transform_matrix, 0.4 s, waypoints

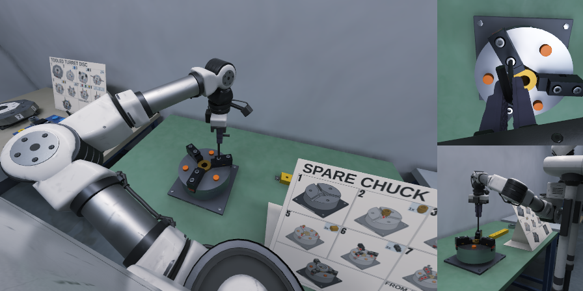R 624 167 259, 0 0 -100, -96 -27 0, 8. Base. Camera 247 29 613, 67 25 -70, 35 -94 0
matrix: 0.266 -0.964 0.000 0.624 -0.964 -0.266 -0.005 0.167 0.005 0.001 -1.000 0.259; gripper: 0.008
base: 0.000 0.000 0.000

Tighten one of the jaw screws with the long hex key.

matrix: 0.269 -0.963 0.000 0.624 -0.963 -0.269 -0.003 0.167 0.003 0.000 -1.000 0.255; gripper: 0.000
